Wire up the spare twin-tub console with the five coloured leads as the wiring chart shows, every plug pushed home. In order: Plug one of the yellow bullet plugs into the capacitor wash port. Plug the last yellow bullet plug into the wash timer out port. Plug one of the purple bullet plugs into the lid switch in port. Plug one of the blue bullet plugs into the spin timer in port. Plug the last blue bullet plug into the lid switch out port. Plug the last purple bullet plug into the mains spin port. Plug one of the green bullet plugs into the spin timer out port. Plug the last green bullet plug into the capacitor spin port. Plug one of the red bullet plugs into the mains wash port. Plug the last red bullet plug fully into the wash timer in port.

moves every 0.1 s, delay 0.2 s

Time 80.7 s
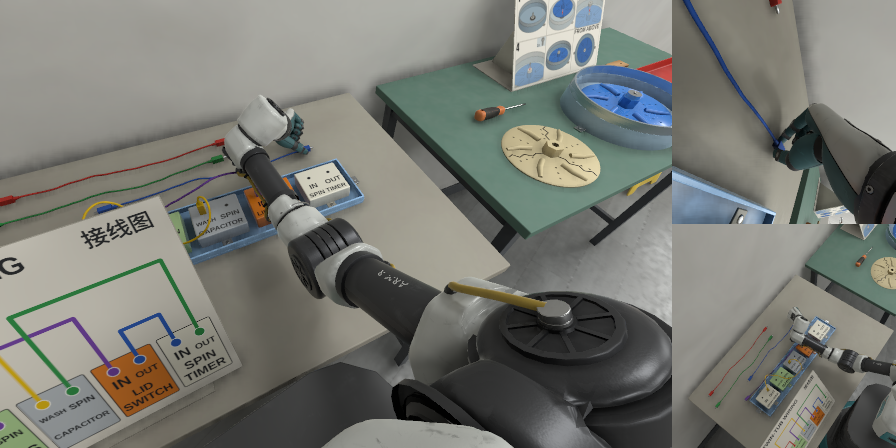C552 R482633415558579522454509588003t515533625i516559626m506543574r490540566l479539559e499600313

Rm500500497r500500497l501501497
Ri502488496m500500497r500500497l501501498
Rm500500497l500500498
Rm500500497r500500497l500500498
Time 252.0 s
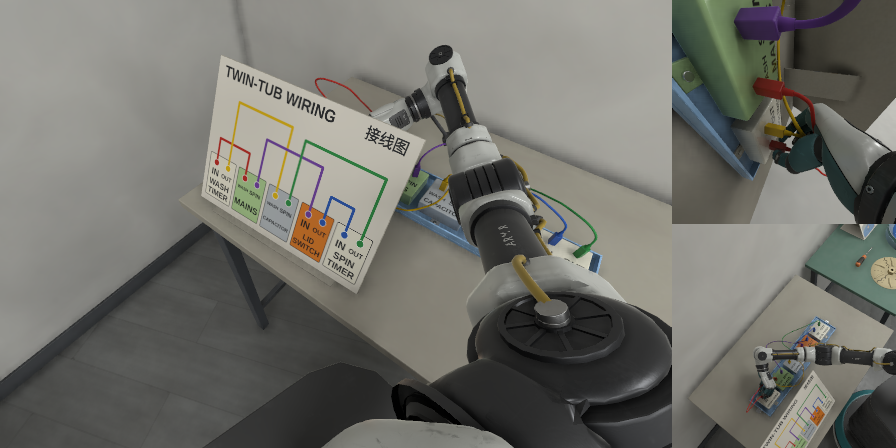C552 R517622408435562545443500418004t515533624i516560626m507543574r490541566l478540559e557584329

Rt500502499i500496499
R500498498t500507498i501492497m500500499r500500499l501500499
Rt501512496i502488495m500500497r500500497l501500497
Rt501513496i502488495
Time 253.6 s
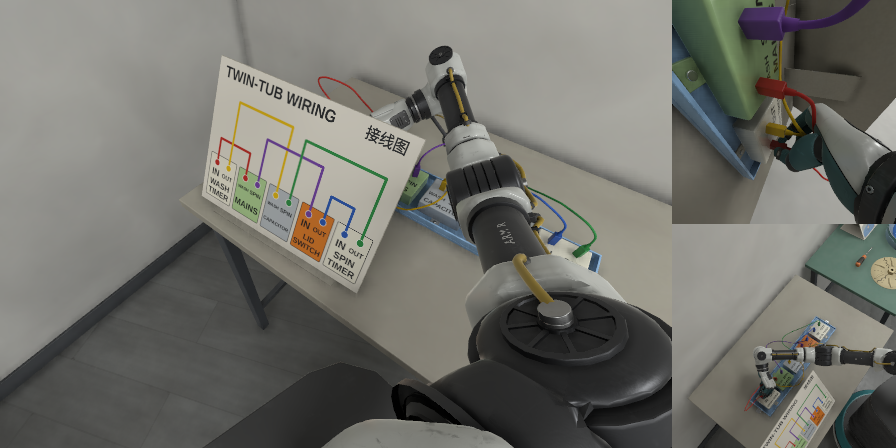C552 R517622409435561545443500418000t515537624i516558626m507545564r490542556l478542551e556583331

R500508499499512499500
R499508499500512499500
R499508500500506499500
R500508502500497499500
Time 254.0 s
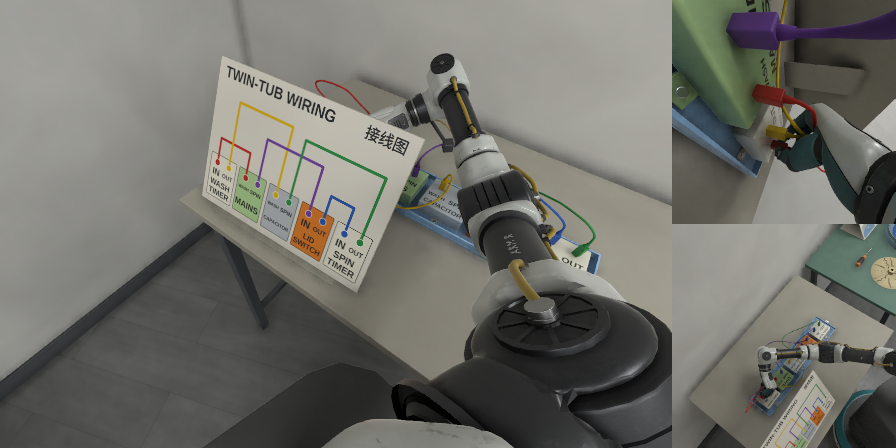C552 R517623409441561553433500426000t513537624i516558626m507545563r490542556l478542551e564589325

R501508503500491499500
R501509503500489499500
R500508502499491499500
hold
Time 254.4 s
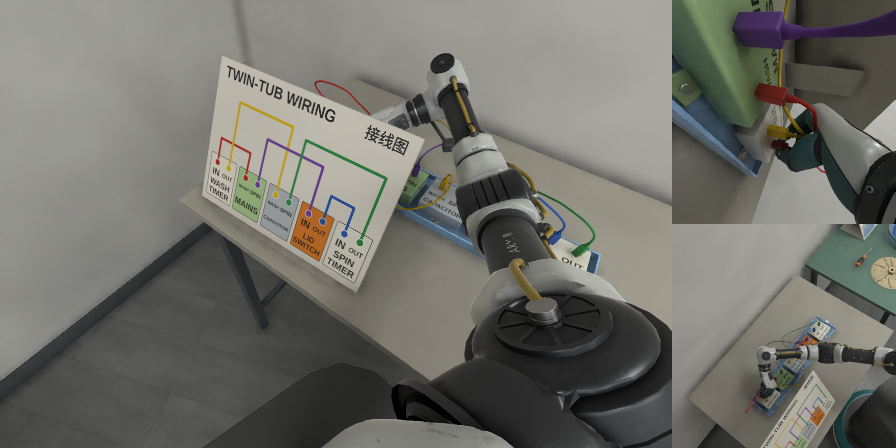C552 R518623410436560548440500420000t513539623i515559626m507545563r490542556l478542551e558585331

hold
hold
hold
R499505499t506533483i508461478r499501500
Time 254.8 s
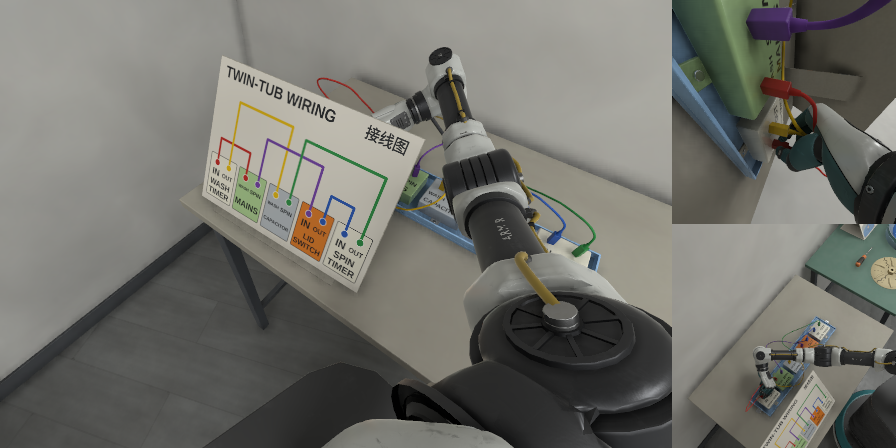C552 R518623410434560545443499418000t513539623i515560626m507545563r490542556l478542551e554582333

R499503498t505522490i506471487m500500502r500500502l501499501
R498502497t503503498i502492496m500498504r500499506l501497503
R498501496t502490501i500505499m500499508r500497506l501498506
R498500496t501489501i499507499m500499505r500499507l500499504
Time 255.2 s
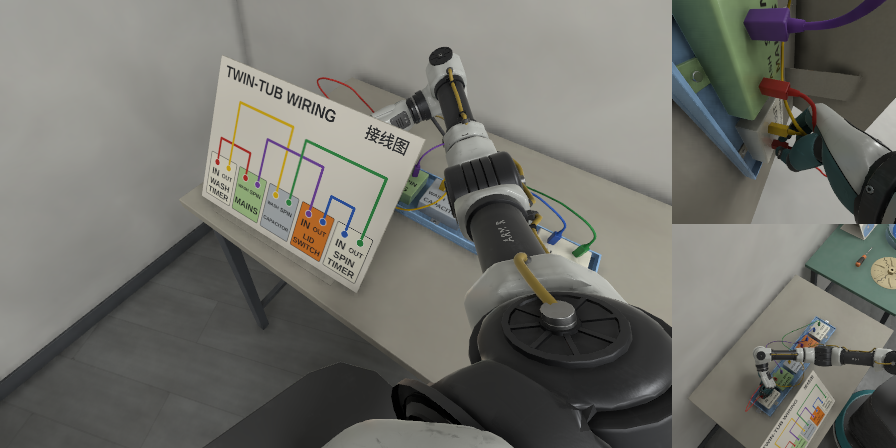C552 R518623409435561545443499418000t514537623i515560626m507544565r490542559l479541553e556583331

R499497497t501490501i499507500
Rt500496500m499500502r500500502l500500502
Ri500501500r500500501
R499498497t500501500i500499500m500500502
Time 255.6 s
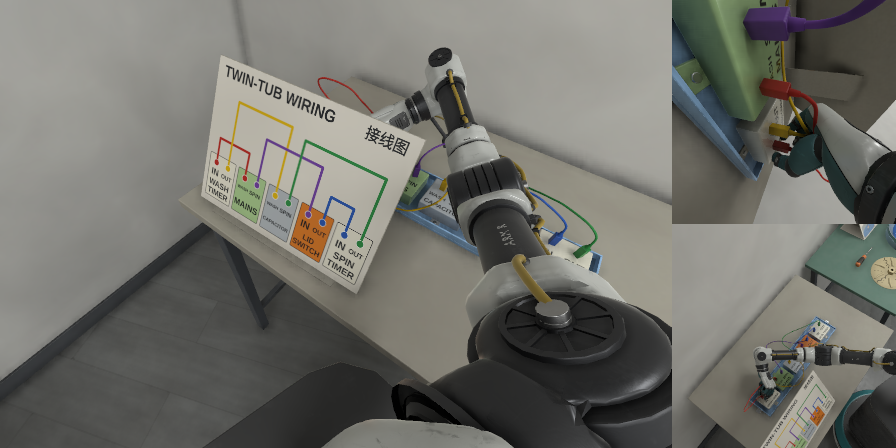C552 R517623408435562544443500418014t515527624i515567625m507543571r490540565l478539557e557584329

Rm500500502l500500501
hold
hold
Rl501500501
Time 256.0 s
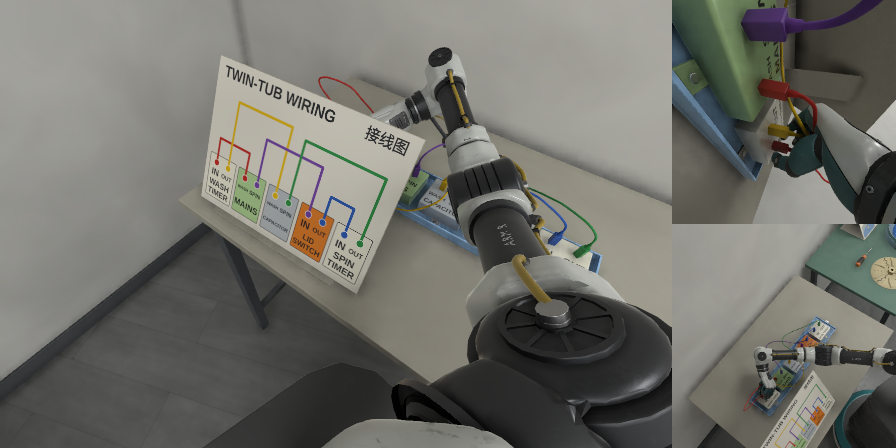C552 R517623408435562544443500418013t515527624i515566625m506543574r490540566l478539559e557584330

R500496497t500495500i500505500
R502493496
R506487494
R510480493
R514473491
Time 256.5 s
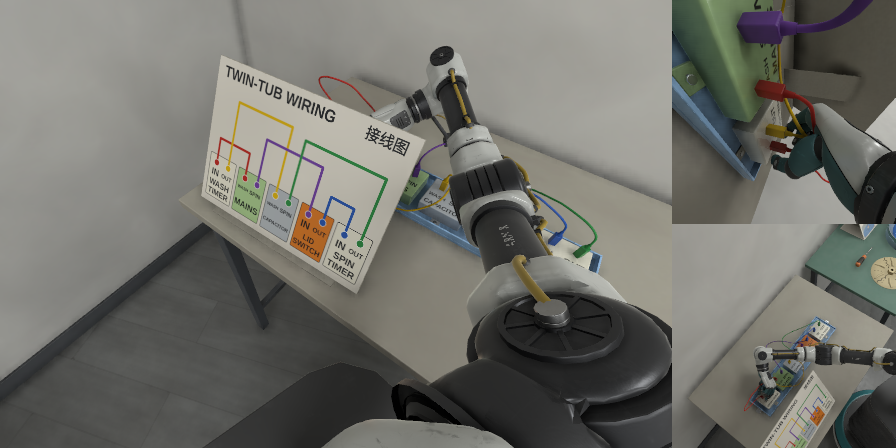C552 R518621407435562544443500418019t515523624i515571625m506543574r490540566l479539560e559585328

R517469489
R518469487
R517469487
R515473488
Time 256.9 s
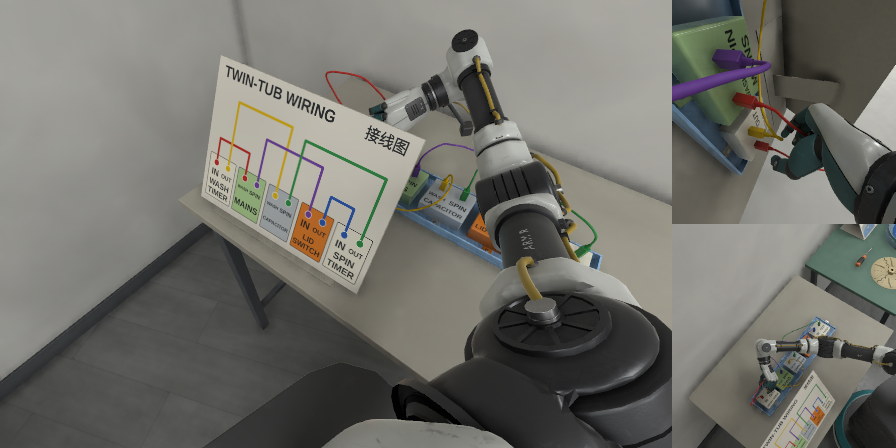C552 R525609404435562545443500418020t515523624i515571625m506543574r490540566l479539560e570582325

R511480490
R506488493
hold
R500497498
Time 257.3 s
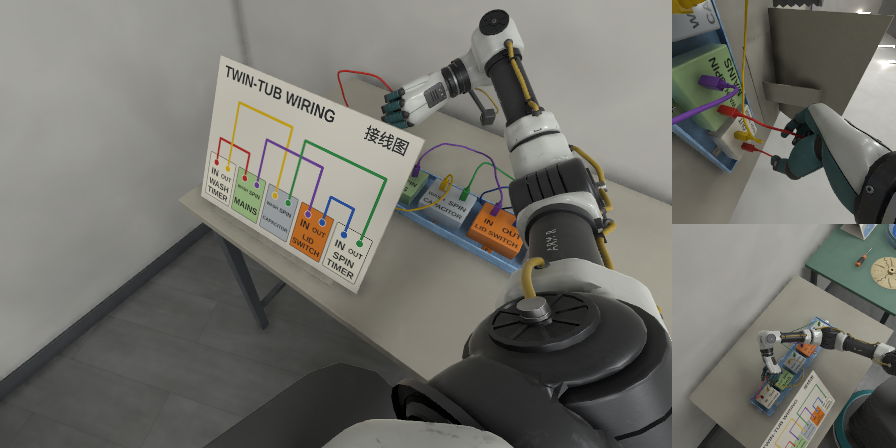C552 R530601401435562545443500418020t515523624i515571625m506543574r490540566l479539560e577578323

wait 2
Rt500499501i500502501m500500501
Rt500492502i500510502m500501509r500499505l500499501
Rt500480502i502520502m498513534r499501525l501497513
Rt500472499i502524499m497544547r496527550l499509537
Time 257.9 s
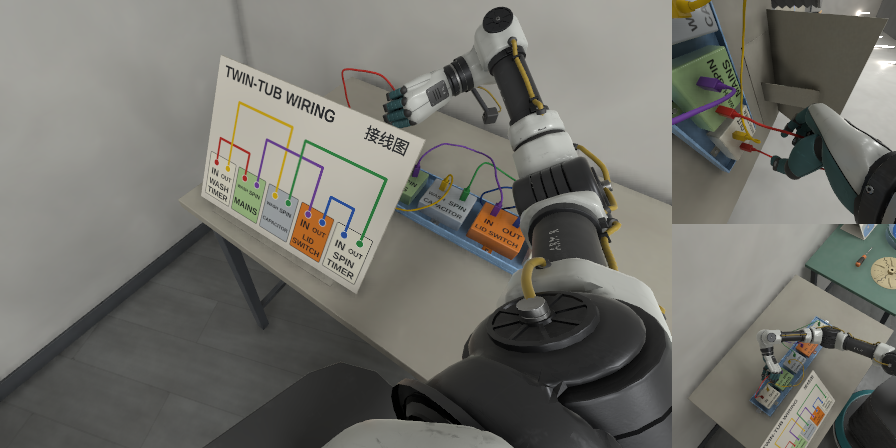C552 R530601400435562544443500418024t515520625i515575626m506543577r490540567l479539560e578578322

Rt500474497i505523497m498557538r497558548l493541546
Rm500542515r499558527l491562528
Ri503507498m501522501r501534506l495551505
Rm500510499r501516498
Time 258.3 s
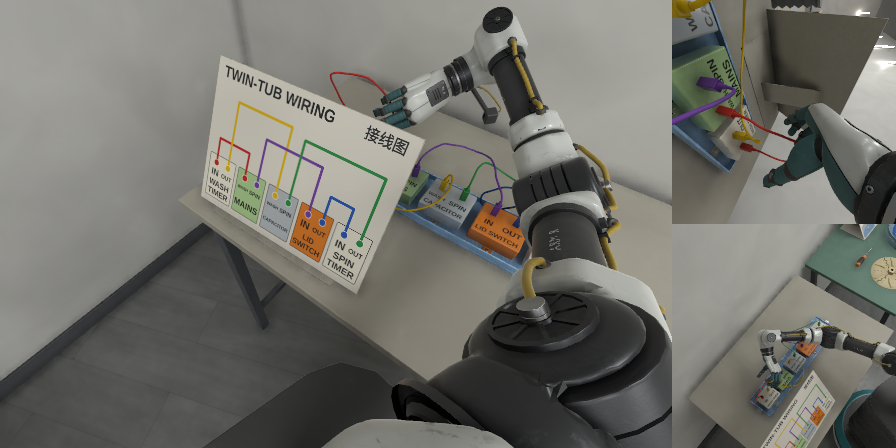C552 R530601400435562544443500418096t515490624i520604625m504596626r487590624l473576610e578578322

Rr500509498l500510495
Rm500503500
hold
hold
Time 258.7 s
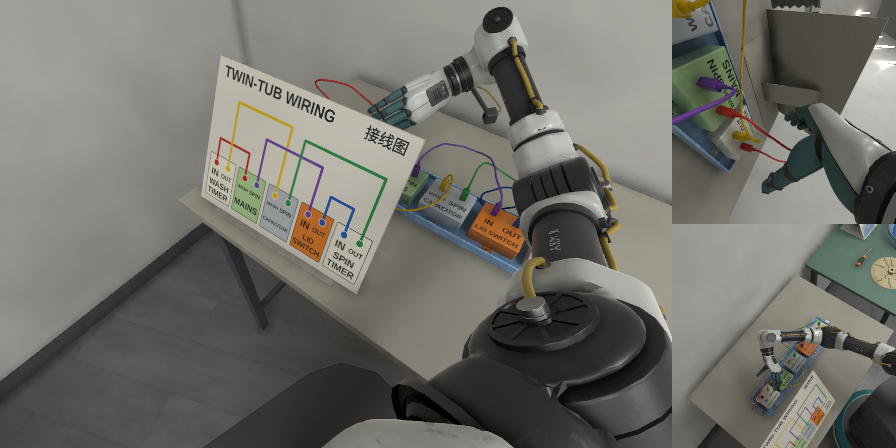C552 R530601400435562544443500418096t515488623i521606624m504606625r488606622l472603603e578578322

hold
R504493495499501498500
R509487491496503495500
R514480486494505493500
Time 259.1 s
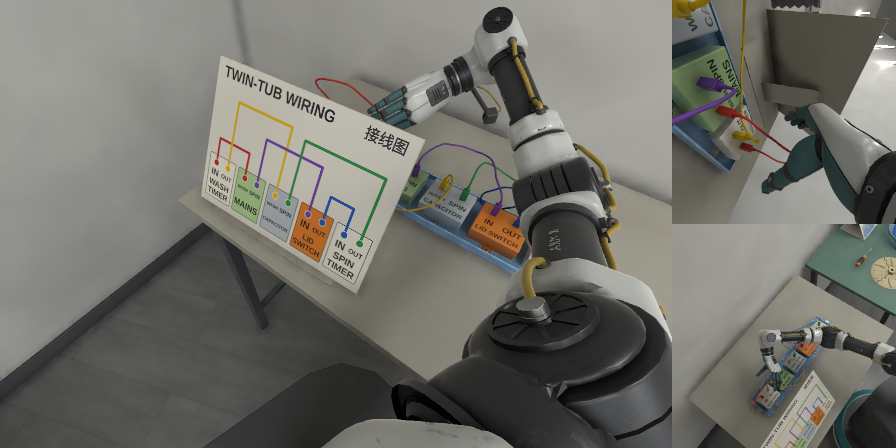C552 R531600400436563544443500418096t515488623i521606624m504606625r488607622l471604602e578577322

R518476484492506491500
R520473482491507489500
R520472481491507489500
R520473482491507489500
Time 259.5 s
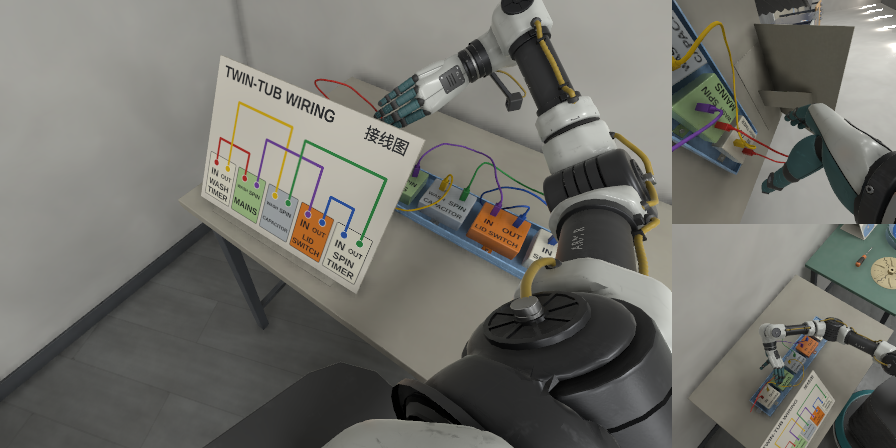C552 R538592394449575542436499423096t515488623i521606624m504606625r488607622l471604602e587569318

R519475483491506490500
R516478486493505492500
R512482489494504493500
R506490493
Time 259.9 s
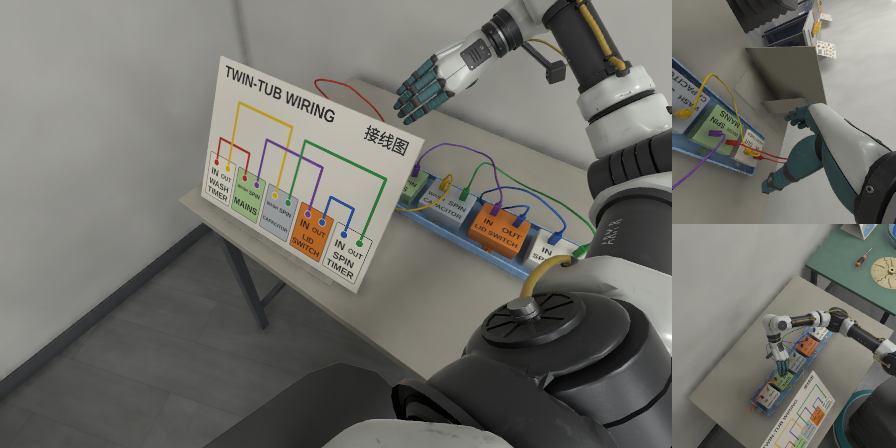C552 R547582388464586536429499430096t515488623i521606624m504606625r488607622l471604602e593560315

R501496496499501499500
hold
hold
hold
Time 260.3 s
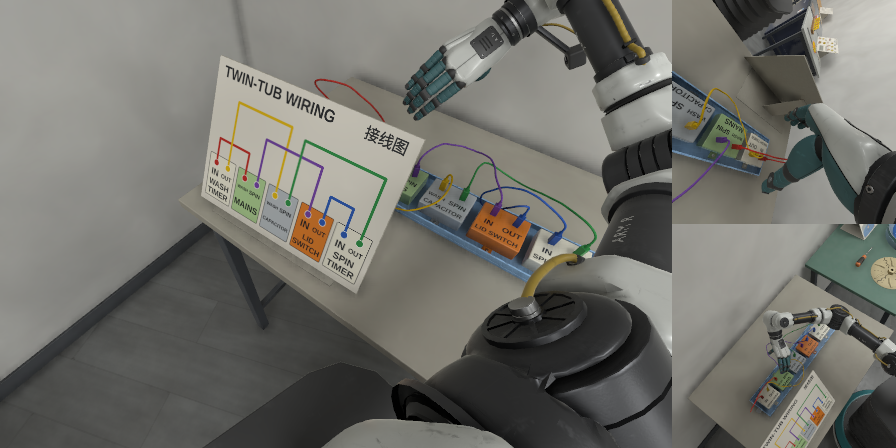C552 R549580386467588534427500431096t515488623i521606624m504606625r488607622l471604602e594558315

hold
R499499499
hold
hold
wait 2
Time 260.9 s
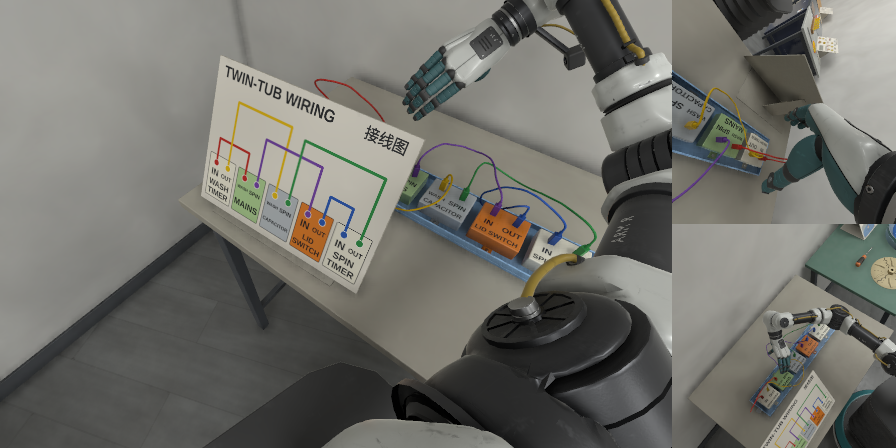C552 R549581386467588534427500431096t515488623i521606624m504606625r488607622l471604602e594558315

hold
hold
hold
hold
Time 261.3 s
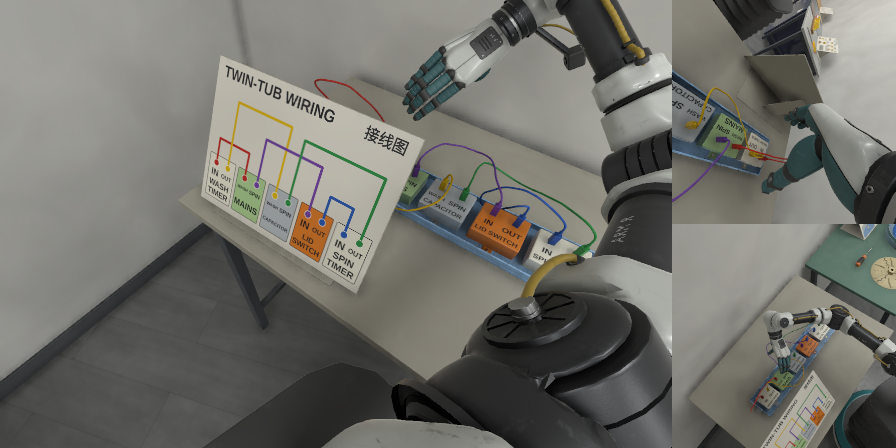C552 R549581386467588534427500431096t515488623i521606624m504606625r488607622l471604602e594558315

hold
hold
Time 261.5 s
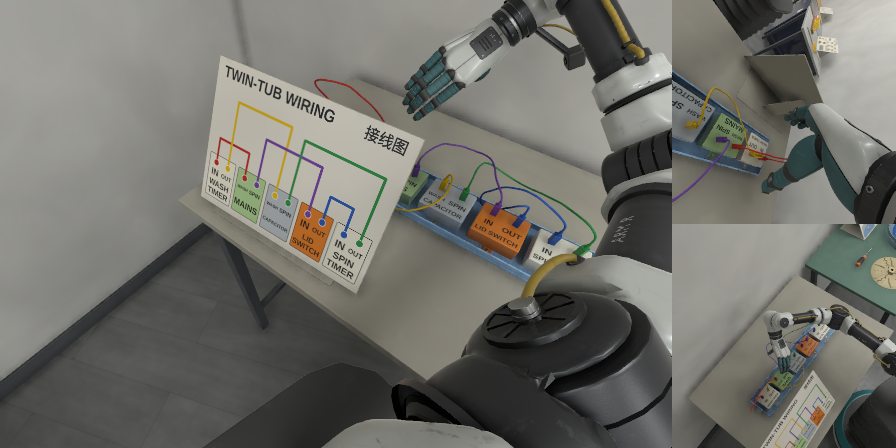C552 R549581386467588534427500431096t515488623i521606624m504606625r488607622l471604602e594558315

hold
hold
hold
hold
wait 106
done
